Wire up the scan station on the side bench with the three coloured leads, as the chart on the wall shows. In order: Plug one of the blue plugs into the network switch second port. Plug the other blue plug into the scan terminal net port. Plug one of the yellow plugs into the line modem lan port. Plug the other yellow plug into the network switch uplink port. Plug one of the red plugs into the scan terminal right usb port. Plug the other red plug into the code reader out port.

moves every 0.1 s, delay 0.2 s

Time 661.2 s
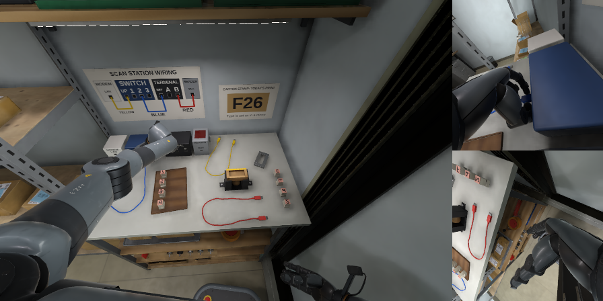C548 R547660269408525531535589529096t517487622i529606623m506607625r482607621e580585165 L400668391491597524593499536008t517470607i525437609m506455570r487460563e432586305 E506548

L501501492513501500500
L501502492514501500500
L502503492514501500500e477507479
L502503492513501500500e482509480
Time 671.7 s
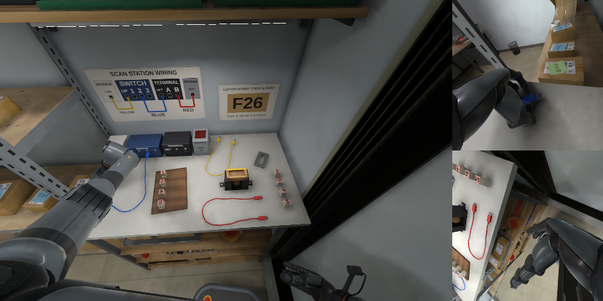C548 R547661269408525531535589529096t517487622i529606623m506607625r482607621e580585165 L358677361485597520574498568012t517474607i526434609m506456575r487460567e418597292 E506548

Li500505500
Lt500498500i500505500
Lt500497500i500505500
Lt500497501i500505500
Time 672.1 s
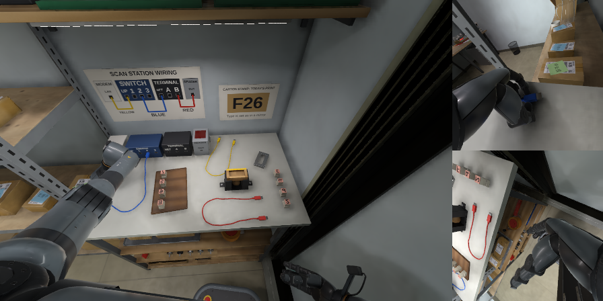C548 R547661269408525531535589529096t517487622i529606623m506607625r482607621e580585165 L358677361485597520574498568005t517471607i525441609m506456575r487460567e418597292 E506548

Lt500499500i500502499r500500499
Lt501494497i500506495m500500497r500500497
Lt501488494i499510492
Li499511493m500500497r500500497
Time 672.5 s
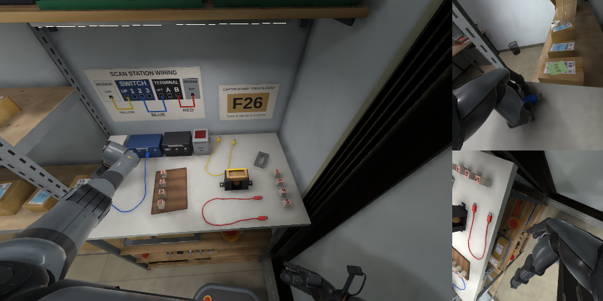C548 R547661269408525531535589529096t517487622i529606623m506607625r482607621e580585166 L358677361485597520574498568003t517470608i525444610m506456575r487460567e418597292 E506548

Lt502487495i499513493m500500497r500500497
Lm500500497r500500497
Lt502487495m500500497r500500497
Lm500500497r500500497
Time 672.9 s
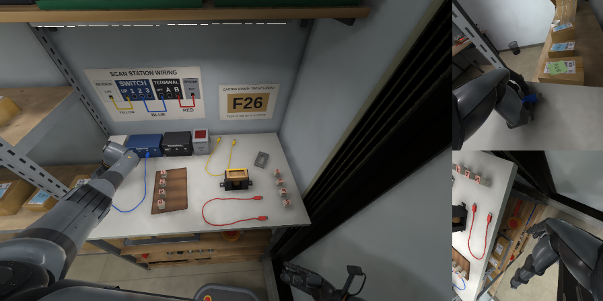C548 R547661269408525531535589529096t517487622i529606623m506607625r482607621e580585165 L358677361485597520574498568002t517469606i525444608m506456571r487460563e418597292 E506548

L500500500
L500493500m500500497r500499498
L499483500t502489496i499511493m500500497r500499498
L501473500501501501500t502493498i500507496m500500497
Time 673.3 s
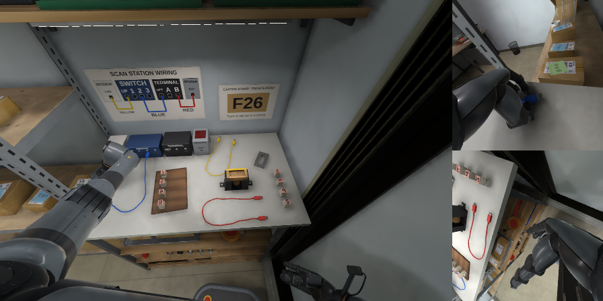C548 R547661269408525531535589529096t517487622i529606623m506607625r482607621e580585165 L358677361485597520574498568002t517468607i525444609m506456567r487460559e418597292 E506548

L505467500502502501500t502492497i499509495m500499498r500499499e476504478
L513463502504503502500t502490496i499510494r500499499e477503475
L522461504506505502500t502489496i499511493r500499499
L529460506508507503500t502488495i499512492
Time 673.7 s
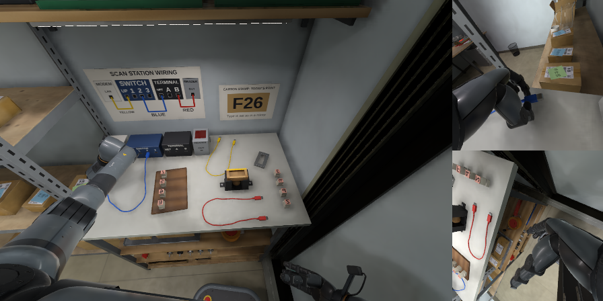C548 R548661269408525531535589529096t517487622i529606623m506607625r482607621e580585165 L359667361484596521575497567002t517468607i525444609m506456564r487458557e410599283 E506548

L532460507510508504500t503487494i499513491
L535460507510508504500
L536461507510508504500
L538464508511509504500e496501491
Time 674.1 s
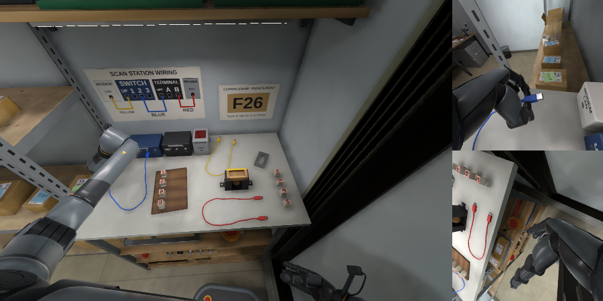C548 R548661269408525531535589529096t517487622i529606623m506607625r482607621e580585165 L373647364482591536582493557002t517468607i525444609m506455564r486457556e403602271 E506548

L540469509511509504500e498501494
L544472510511509503500e503503498
L547477510511509502500e506505501
L549481511511509502500e508506504
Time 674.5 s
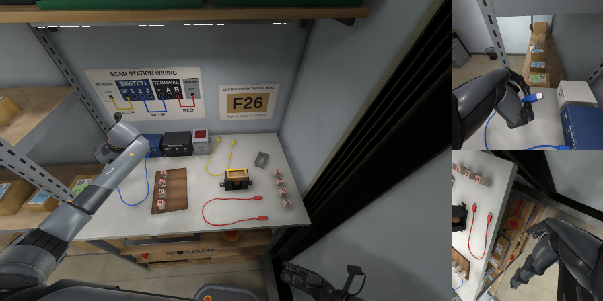C548 R548661269408525531535589529096t517487622i529606623m506607625r482607621e580585165 L388633368482584551588491546002t517468607i525444609m506455564r486457556e402603268 E506548

L549487511510508503500e510506506
L546500511506507502500t502489495i499511492e519511507
L542517511502506501500t502490496i499510493e527515507
L530534510496504500500t502491497i499509495
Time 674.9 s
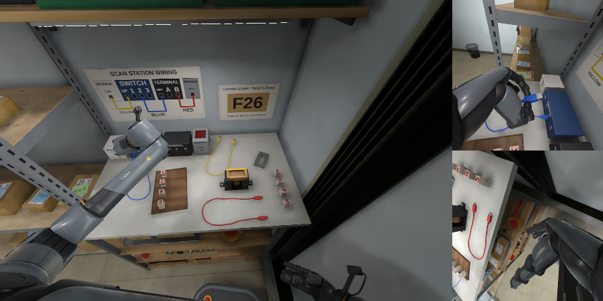C548 R547661269408525531535589529096t517487622i529606623m506607625r482607621e580585165 L409624373486574566594489532002t517468607i525444609m506455564r486457556e405605270 E506548

L518546507491502499500t502495498i500506496
L511552505488500499500t502494498i500507496
L508551505488499499500t502492497i499508495e518502513
L507551505488500499500t502491496i499509494e518500514
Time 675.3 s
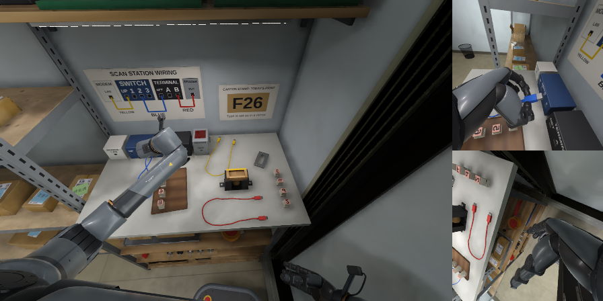C548 R547661269408525531535589529096t517487622i529606623m506607625r482607621e580585165 L422638377490577563596490527003t517469607i525444609m506455564r486457556e416610273 E506548

L507548504488500499500t502489496i499511493e520499515
L506538505489500499500t502488495i499512492e520496517
L503525506490500499500t502487494i499513491
L501516506492500499500
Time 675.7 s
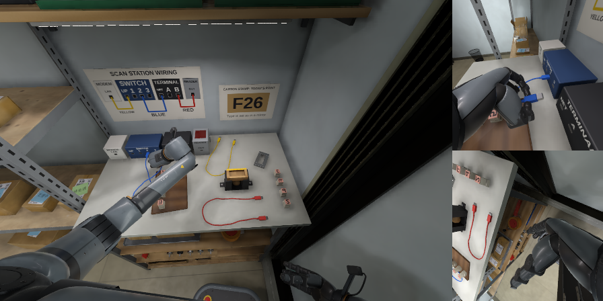C548 R548661269409525531535589529096t517487622i529606623m506607625r482607621e580585165 L426663379490589545595495530003t517469607i525444609m506455564r486457556e427609282 E506548

L500510505494500499500
L500504503496500499500t503487494
L500500501t502491496i499509494
Lt501493498i499507496
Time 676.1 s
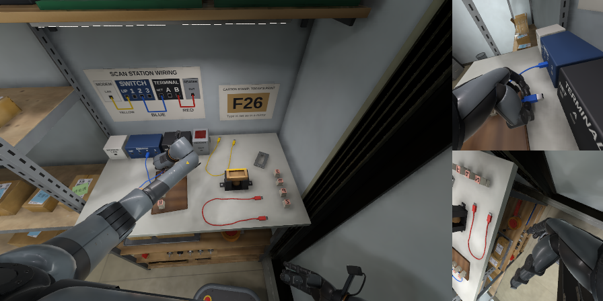C548 R548661269409525531535589529096t517487622i529606623m506607625r482607621e580585165 L426669381491593536595497530002t517469607i525444609m506455564r486457556e432608286 E506548

hold
hold
hold
hold
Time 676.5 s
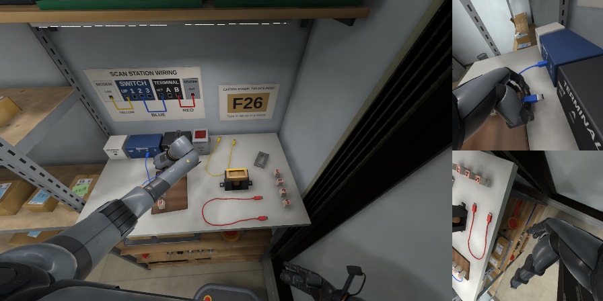C548 R547661269408525531535589529096t517487622i529606623m506607625r482607621e580585165 L426669381492594534595497530003t516469607i525444609m506455564r486457556e432607287 E506548

hold
L500499507498498500500
L499499515496497500500
L501498519496497499500t502492497i499508496
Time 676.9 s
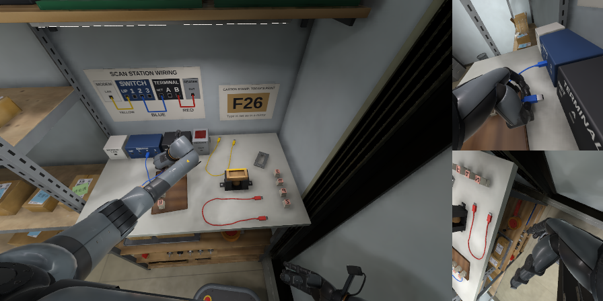C548 R548661269408525531535589529096t517487622i529606623m506607625r482607621e580585165 L426669381492594534595498531003t516469607i525444609m506455564r486457556e432607287 E506548

L501498517496497500500
L501498513497498500500t502491497i499509495
L500499509t503490496i499511494
L499500507i499510494
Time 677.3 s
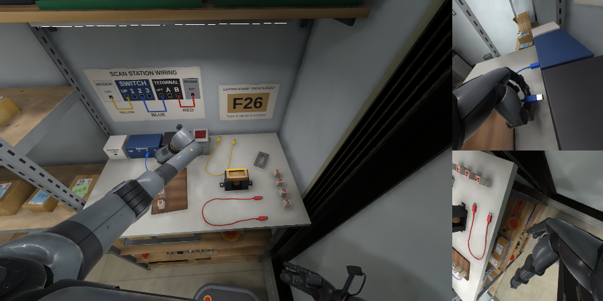C548 R547661269409525531535589529096t517487622i529606623m506607625r482607621e580585165 L426669388490596528594499535002t516469607i525444610m506455564r486457556e441600297 E506548

L500500506t502493498i499508496
L501499506t503492497i499509495
Lt504491497i499510494
Lt505489496i499512493
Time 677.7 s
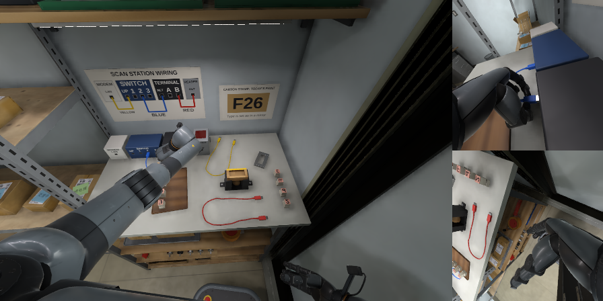C548 R548661269409525531535589529096t517487622i529606623m506607625r482607621e580585166 L426669391491596527593499536002t515468607i525444610m506455564r486457556e448595303 E506548

Lt505488495i499513492
Lt505487494i499514491
Lt505486494i499515490
L501500501
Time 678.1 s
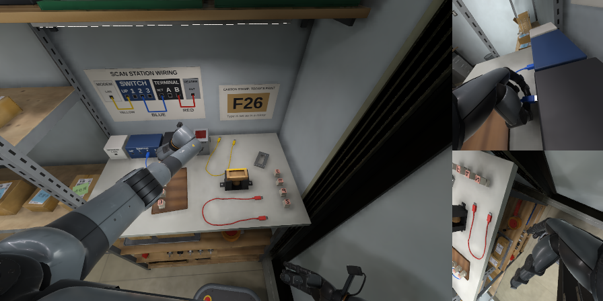C548 R548661269408525531535589529096t517487622i529606623m506607625r482607621e580585166 L426669392491596527593499536002t515468607i525444610m506455564r486457556e448594303 E506548

L501500498
L500499494
L499500490t505488494i499513491
L499500489t504492496i499509494
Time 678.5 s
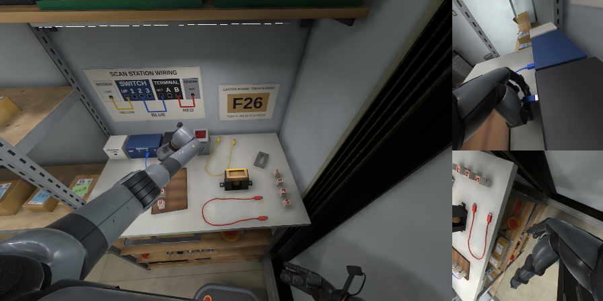C548 R547661269408525531535589529096t517487622i529606623m506607625r482607621e580585165 L426668391491596527593499535002t515468608i525444610m506455564r486457556e447595301 E506548

L499499493t503494497i499508495
hold
hold
hold
